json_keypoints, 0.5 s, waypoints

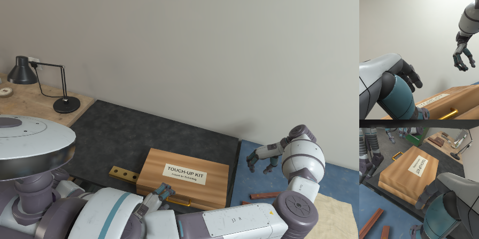R 639 -625 166, -8 0 -100, -3 100 1, 39, tips 21 28 153, 30 88 154, 6 88 155. L 378 -251 141, 73 -41 -54, -56 9 -82, 49, tips 21 -23 153, 30 -92 154, 5 -93 154. Base. Camera -163 -361 1096, 73 13 -67, 25 -97 8
{"right": {"points": [649.3, -625.7, 285.9, 640.1, -654.8, 166.1, 638.2, -595.5, 166.5], "thumb": [21.4, 28.2, 152.8], "index": [30.0, 87.9, 154.3], "middle": [6.0, 88.0, 154.6]}, "left": {"points": [290.2, -201.1, 205.9, 358.4, -247.5, 112.2, 397.1, -254.0, 169.0], "thumb": [21.5, -22.9, 152.9], "index": [30.3, -92.2, 154.2], "middle": [5.5, -92.5, 154.2]}, "base": [0.0, 0.0, 0.000]}

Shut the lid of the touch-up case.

{"right": {"points": [650.0, -625.3, 285.0, 640.3, -655.1, 165.4, 638.4, -595.6, 165.6], "thumb": [21.5, 27.9, 152.9], "index": [30.0, 88.0, 154.3], "middle": [6.0, 88.0, 154.5]}, "left": {"points": [287.5, -188.7, 233.2, 355.6, -234.6, 139.0, 394.8, -241.2, 196.4], "thumb": [21.6, -21.8, 153.0], "middle": [5.5, -93.3, 154.1]}, "base": [0.0, -0.4, 0.000]}
